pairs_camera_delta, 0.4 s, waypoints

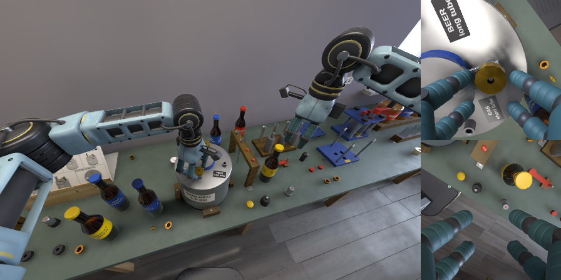R 253 -10 432, 0 70 71, 65 -54 53, 35, tips 18 -26 131, 19 26 131, -19 26 131, -19 -26 131. L -52 94 496, 0 70 71, -48 62 -62, 35, tips 19 26 131, 19 -26 131, -19 -25 131, -19 25 131. Base. Head 0 45. Camera 1371, 0 -70 -71

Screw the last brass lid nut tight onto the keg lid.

R: grip=-1 thumb thumb_x=+0 thumb_y=+0 thumb_z=+0 index index_x=+0 index_y=-1 index_z=-1 middle middle_x=+0 middle_y=+0 middle_z=+0 ring ring_x=+0 ring_y=+0 ring_z=+0 | L: position x=+0 y=+13 z=-13 rotation rx=+0.0 ry=-43.0 rz=-43.2 grip=-1 thumb thumb_x=+0 thumb_y=+0 thumb_z=+0 index index_x=+0 index_y=+0 index_z=+0 middle middle_x=+0 middle_y=+0 middle_z=+0 ring ring_x=+0 ring_y=+0 ring_z=+0
